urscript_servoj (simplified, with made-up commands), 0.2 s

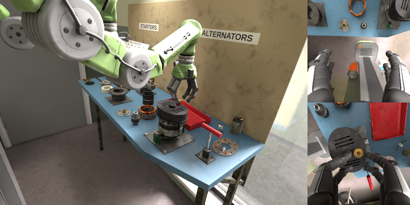R joints -15 18 26 66 125 142 155, 561 -68 204, 0 0 -100, 97 -26 0, 32, tips 18 -24 147, 18 24 147, -18 24 147, -18 -24 147. L joints -8 -58 96 80 107 163 -155, 355 159 299, 0 0 -100, 0 -100 0, 126, tips 18 74 147, 18 -74 147, -18 -74 147, -18 74 147. Torso joints 833. Base. Camera 68 -541 500, 54 72 -43, 81 -58 4
right: servoj([-0.2611, 0.3190, 0.4555, 1.1500, 2.1755, 2.4801, 2.6978])
right: rq_move(190)
right: set_thumb([0.018, -0.024, 0.147])
right: set_index([0.018, 0.024, 0.147])
right: set_middle([-0.018, 0.024, 0.147])
right: set_ring([-0.018, -0.024, 0.147])
left: servoj([-0.1433, -1.0158, 1.6801, 1.3932, 1.8592, 2.8464, -2.7101])
left: rq_move(0)
left: set_thumb([0.018, 0.074, 0.147])
left: set_index([0.018, -0.074, 0.147])
left: set_middle([-0.018, -0.074, 0.147])
left: set_ring([-0.018, 0.074, 0.147])
set_torso([0.833])
set_base([0.000, 0.000, 0.0000])

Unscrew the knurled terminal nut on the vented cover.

right: servoj([-0.2636, 0.3272, 0.4249, 1.1524, 2.2046, 2.4413, 2.7291])
set_base([0.000, 0.000, 0.0001])
